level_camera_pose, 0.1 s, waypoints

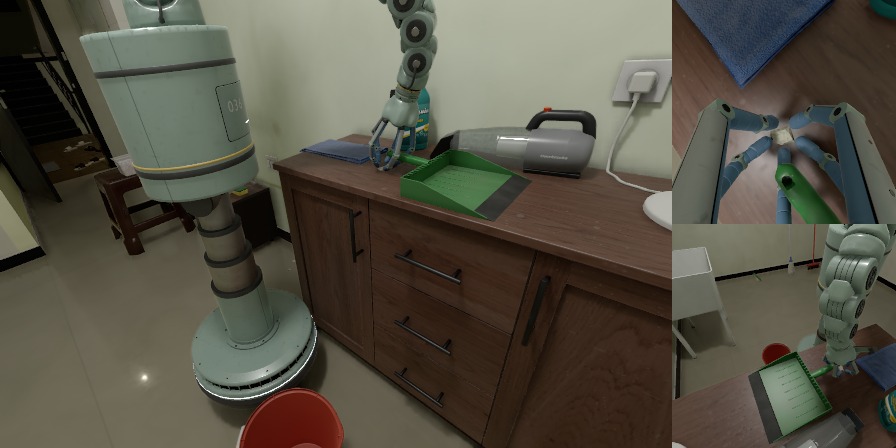R 113 311 872, -25 93 28, 62 37 -69, 28, tips 0 -20 191, 19 -6 192, 12 16 192, -12 17 191, -19 -6 191. Camera 1129, -4 50 87, 100 9 0
R528578468475593528562537431028t500500500i500500500m500500500r500500500l500500500

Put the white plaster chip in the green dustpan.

R525578470476593528561537430029
